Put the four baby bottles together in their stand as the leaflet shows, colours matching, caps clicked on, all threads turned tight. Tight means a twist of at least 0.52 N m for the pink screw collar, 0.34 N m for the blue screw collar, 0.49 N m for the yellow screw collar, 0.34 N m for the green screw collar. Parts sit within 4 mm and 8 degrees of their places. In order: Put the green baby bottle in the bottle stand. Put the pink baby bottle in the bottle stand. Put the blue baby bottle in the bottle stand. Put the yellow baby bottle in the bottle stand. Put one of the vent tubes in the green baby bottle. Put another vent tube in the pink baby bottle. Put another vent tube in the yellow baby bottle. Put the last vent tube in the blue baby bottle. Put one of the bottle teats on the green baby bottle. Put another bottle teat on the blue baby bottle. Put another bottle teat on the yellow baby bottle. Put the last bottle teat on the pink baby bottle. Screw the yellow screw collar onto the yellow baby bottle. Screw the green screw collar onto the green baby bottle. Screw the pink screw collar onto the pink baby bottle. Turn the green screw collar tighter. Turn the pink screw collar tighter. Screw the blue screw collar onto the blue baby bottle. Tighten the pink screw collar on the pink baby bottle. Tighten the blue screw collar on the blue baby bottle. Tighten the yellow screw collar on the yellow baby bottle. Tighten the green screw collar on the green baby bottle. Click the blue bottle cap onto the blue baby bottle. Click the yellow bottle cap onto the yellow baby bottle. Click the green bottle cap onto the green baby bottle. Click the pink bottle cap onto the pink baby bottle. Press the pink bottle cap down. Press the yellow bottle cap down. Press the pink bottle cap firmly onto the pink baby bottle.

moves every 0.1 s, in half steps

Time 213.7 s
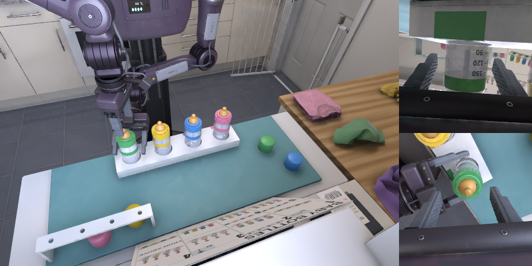C548 R453623359501600500502500400067e387520364 L452652356507539408600500508076e507625463

R488528497499398502500e498516493
R496532501499396502500e503524488
R499532502500394500500e505522489
R499534502500394500500
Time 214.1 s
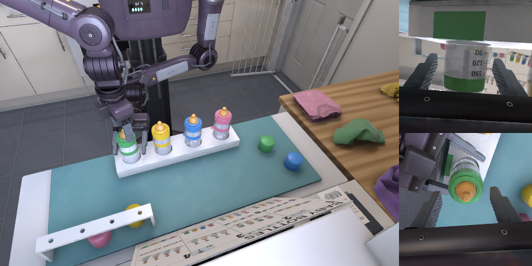C548 R452631358500600500573500432067e387524362 L452652356507539408600500508076e507625463

R501534502498398499500
R501530502500410500500
R501522502500426500500
R501514502500450500500
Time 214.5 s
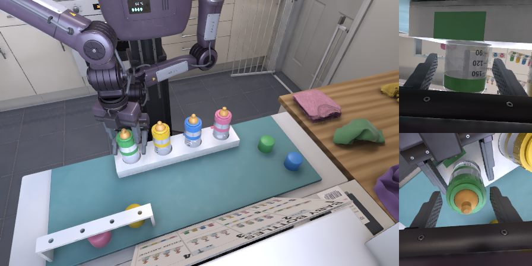C548 R452637358500600500599500488067e390525361 L452652356507539408600500508076e507626463

R501508502500472500500
R499504502498488499500
hold
R501498504499500502500
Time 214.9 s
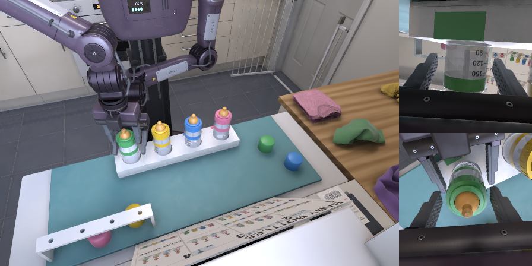C548 R451638358500600500600500496067e391525360 L452652356507539408600500508076e507626463

hold
R501498502500500500500
hold
hold
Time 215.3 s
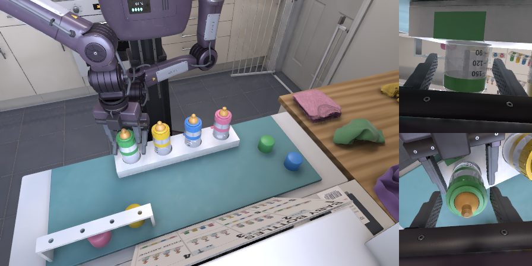C548 R451638358500600500600500497067e391525360 L452652356507539408600500508076e507626463

hold
hold
R503498503
R505498504 L503498503
hold
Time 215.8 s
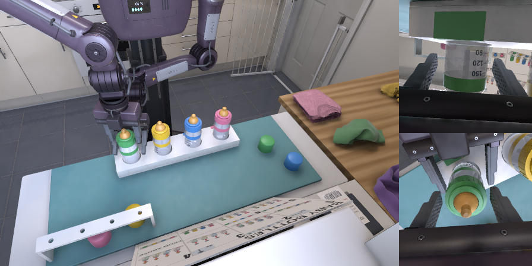C548 R452638359500600500600500497067e391525360 L452652356507539408600500508076e508626463

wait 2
R501498502500500500460 L501498502500500500460
R501498502500500500460 L501498502500500500460
R501498502500500500460 L501498502500500500460
hold
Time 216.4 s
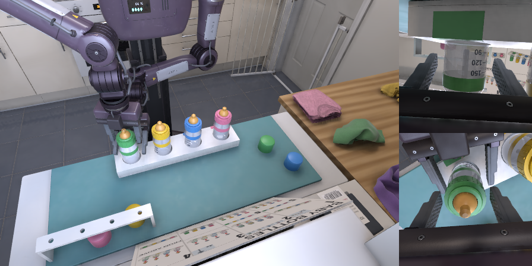C548 R452638359500600500600500497067e392525360 L452652356507539408600500508071e508626463

L501498502500500500460
R499500502500500500460 L499500502500500500460
R499500502500500500490 L501500502500500500490
R499500502500500500490 L501500502500500500490
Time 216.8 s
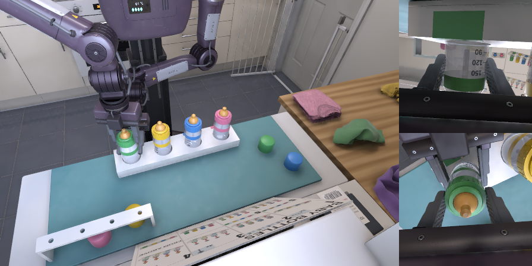C548 R452638359500600500600500497053e391525360 L452652356507539408600500508054e508625463

R499500502499508502490 L501500502500500500490
R499504502499524502500
R500506500500550500500e503510497
R500506500500582500500e493524494
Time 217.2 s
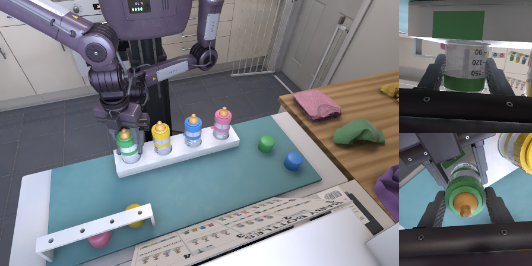C548 R452638359500600500597500477053e391526360 L452652356507539408600500507054e508625463

R499506502500602500500e484544491
R499506502500608500500
R499506502500610500500
R499506502500610500500
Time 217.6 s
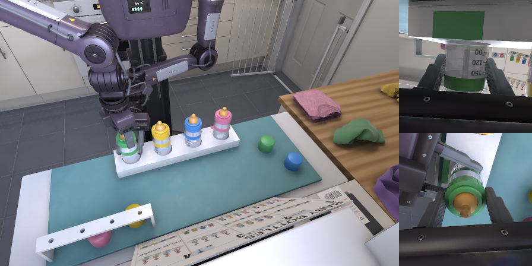C548 R452638359500600500552500415053e387533359 L452652356507539408600499507054e508625463

R499506502500608500500
R499506502500608500500
R499504502500610500500e501518498
R499504502500610500500
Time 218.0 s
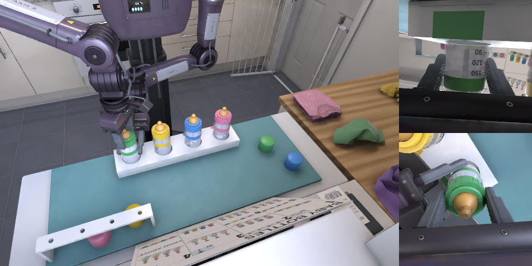C548 R452638359500600500473500404053e386537358 L452652356507539408600499507054e508625463

R499504502500608500500e502508499
R499504502500608500500
R499504502500610500500
R499504502500610500500e496516499
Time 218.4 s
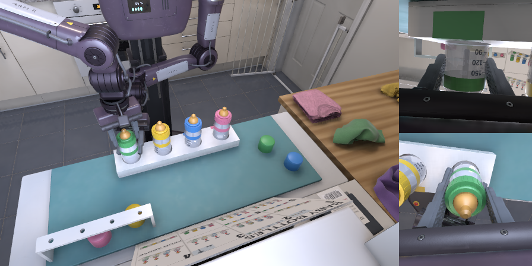C548 R452638359500600500411500455053e385540358 L452652356507539408600499507054e508625463

R499504502500610500500
R501504502500608500500
R501504502500608500500e496514499
R499504502500610500500
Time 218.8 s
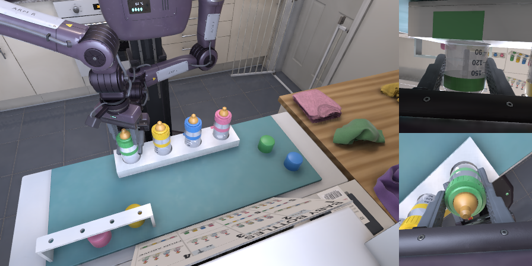C548 R452638359500600500406500534053e384542358 L452652356507539408600499507054e508626463

R499504502498610499500e498510499
R500502500498608499500
R502502501500608500500e504498499
R502502501500610500500e504488499
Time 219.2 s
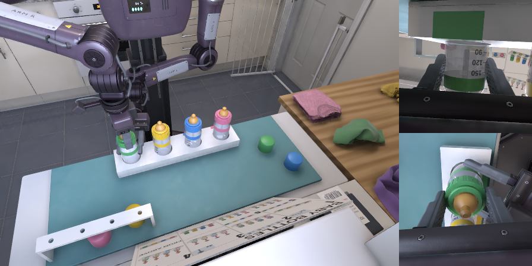C548 R452638359500600501461499592053e384543358 L452652356507539408600499507054e508626463

R501502502498610499500
R499502502498610499500e496510501
R500502500500610500500e500496500
R500502500500612500500e506492500
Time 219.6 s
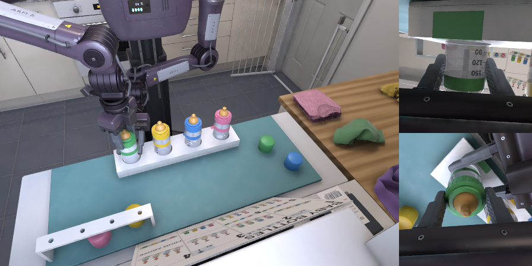C548 R452638359500600500540499592053e383543358 L452652356506539408600499506054e508626463

R502502501499606502500
R502502501499596502500
R501502502500572500500
R499502504498538499500
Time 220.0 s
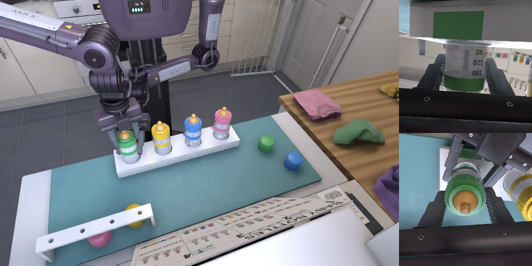C548 R452638358500600500586500550053e384544358 L452652356504539408600500504054e510626463

hold
R501500502
hold
R501502502500510500518 L506500500499490502522
hold
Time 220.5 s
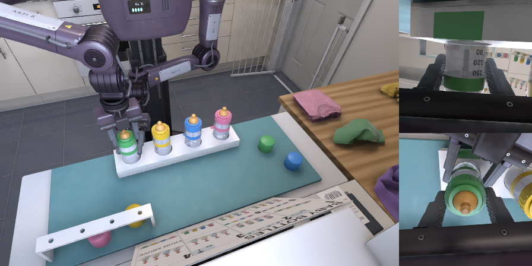C548 R452638358500600499588500548053e383544358 L452652356503539408600500503054e510626464

hold
hold
hold
hold
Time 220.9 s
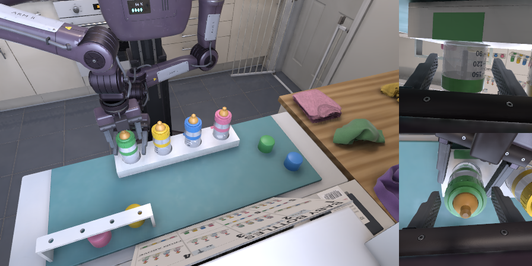C548 R452639358500600500589500545071e383545358 L452652356507539408600500507076e508626463

R503490503e500488500 L500496513
R503480503e504478501 L498496529
R502470501e503472503 L498498549
R501460496e496468505 L497500574
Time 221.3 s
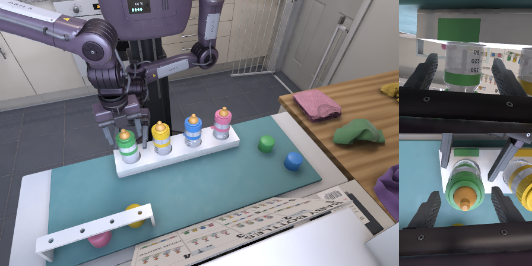C548 R452634358500600500590500544071e383540359 L452652363507539408600500508076e508626467

R502460492e496474505 L499498583
R502470486e495488503 L504498578
R503482476494498498500e493504502 L525496564e523496557
R503494468489496495500e489506503 L553494547e544494557
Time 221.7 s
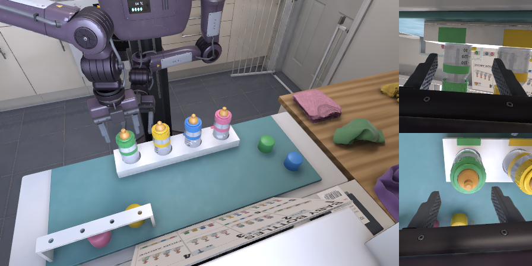C548 R452629353502600497589500545071e382537359 L455651379507539408600500508076e513626478

R505504460482494491500 L577492537
R509514446473492486500 L593490538
R510526438466490482500 L603490539
R511534432462488479500 L605488539
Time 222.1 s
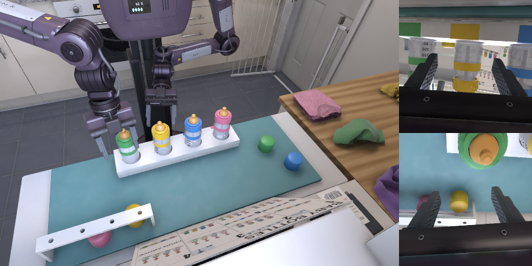C548 R454633341514596477586500551071e376541361 L476649387507539408600500507076e531621488

R512536431461488476500 L603488540496500499500e608450529
R509536432460488474500 L600488542490502497500e609436526
R509536434465490477500 L599486539485506496500e605424525
R509536440474492482500 L596486534483510493500e599416518
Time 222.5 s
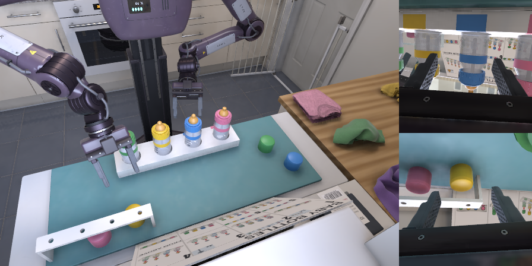C548 R457641326532583455581500558071e367549366 L498646396504532405600498504076e555607495

R512536451482494489500 L586490525486514492500
R513536464 L575492516488514490500
R513528477499500498500 L567494507491514489500
R509518490e518502487 L562494503493516490500
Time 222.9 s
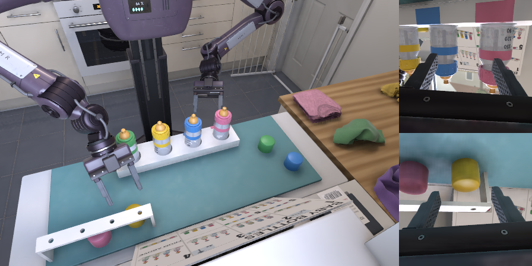C548 R459648318536580451580500559071e369553365 L514644398495524403599491493076e571590496

R505510497 L561494499495520488500
L566494494497524489500
L575494484503528490500
L584494475509532492500
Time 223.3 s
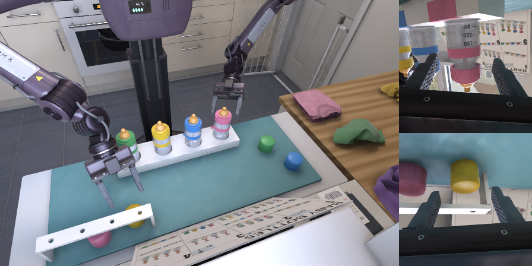C548 R460649318536580451580500559071e370553364 L530643396478525406595483474076e580572495

L584498470514532494500
L573498471520528497500
R498498501 L562498472522522502500
L551500475524516505500
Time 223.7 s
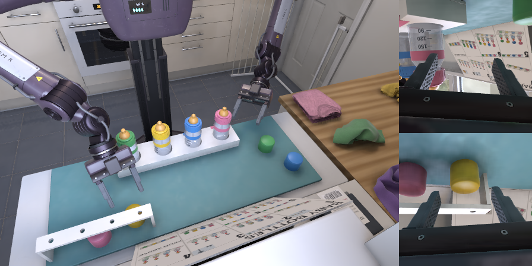C548 R460649318536580451580500559071e370553364 L546643389461538416588489454076e583557495

L544500477526512505500
L540500476527510506500
L541502474531506507500
L539502474534504506500
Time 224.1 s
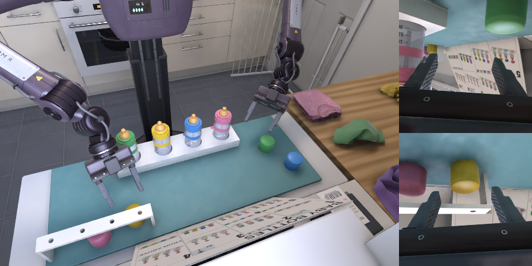C548 R460649318536580451580500559071e370553364 L556644383454553429585505448076e583557493

L539502474538500505500
L541504474543496502500
L541504472546494499500
L541504472551492496500e506546416
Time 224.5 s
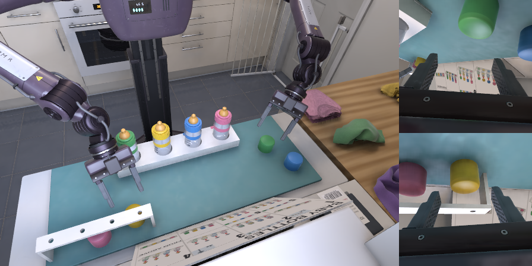C548 R460649318536580451580500559071e370553364 L565645377455572448587522455076e585565485

L544504471555488489500
L544504471556486479500
L544506471555484470500e489510366
L545504467550480465500e483484360
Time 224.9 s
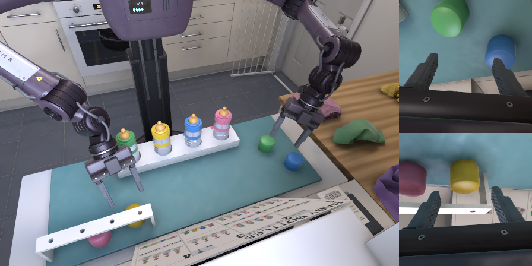C548 R460649318536580451580500559071e370553364 L576646370472593478595522476076e584571461

L548500464545472461500e475464366
L548498464538462463500e466456375
L539498472525462470500e465462404
L522500488514476479500e474478440
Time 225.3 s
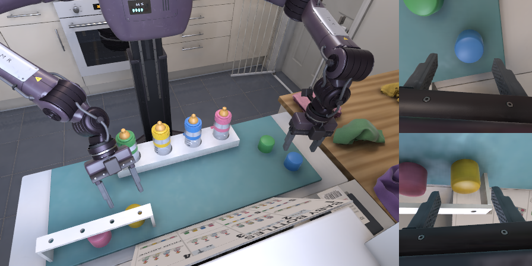C548 R460649317536580451580500559071e370553364 L585646362497600498600503504076e579562437

L508508500507488490500e483494466
L503514503e489498480
L501518502
L499520502
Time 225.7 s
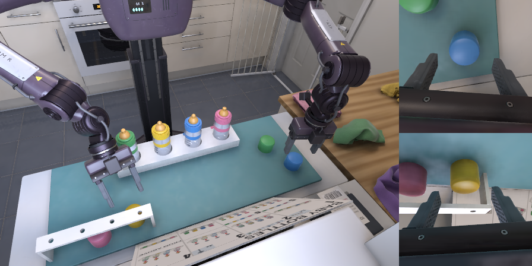C548 R460649318536580451580500559071e370553364 L586649362500600500600500508076e577561433

L497516503
L498506501
hold
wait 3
R498498501 L497498503
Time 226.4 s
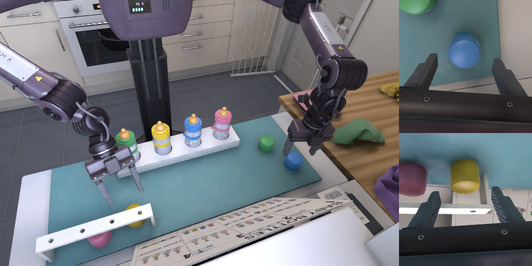C548 R460649318536580451580500559071e370553364 L586651362500600500600500508076e576562433

R496498501
L497498503
hold
hold
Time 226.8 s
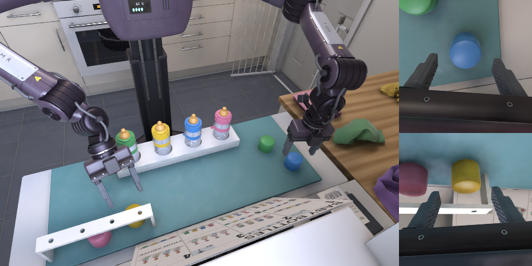C548 R459649318536580451580500559071e370553364 L585651362500600500600500508076e577562433

R503508497 L499512502500500500494
R509516492 L498528501
R513528485 L498542501
R516536480 L499548502
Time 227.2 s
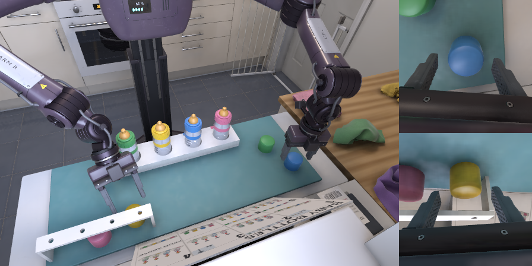C548 R461654315536580451581500559071e373555362 L585658362500600500600500508070e575565432

R517536478 L499538504
R516530482 L497522503
R510520488
R504512495 L499500504
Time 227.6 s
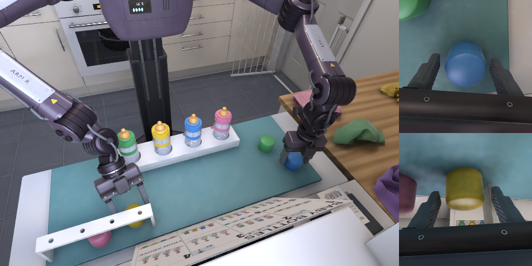C548 R465661311536580452580500559071e379559360 L585662362500600500600500508070e574568431

R501504498
hold
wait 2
L498498501500500500460
L498498501500500500460
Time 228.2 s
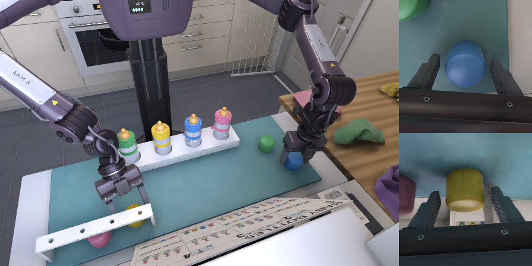C548 R465661310536580451580500559071e380559360 L585663362500600500600500508070e574568431

L499498504500500500460
L499498504
L499498504500500500460
L498498501500500500490
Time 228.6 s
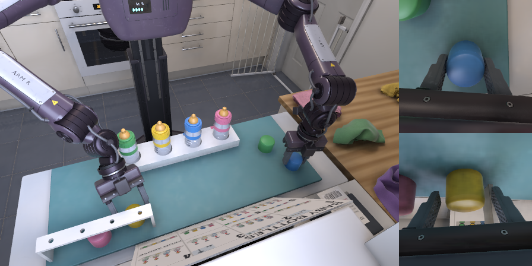C548 R465661311536580451580500559071e380559360 L585663363500600500600500508048e574568431

L495490503500500500490
L491478504500500500490
L482466505498500499490
L469458508500502500500
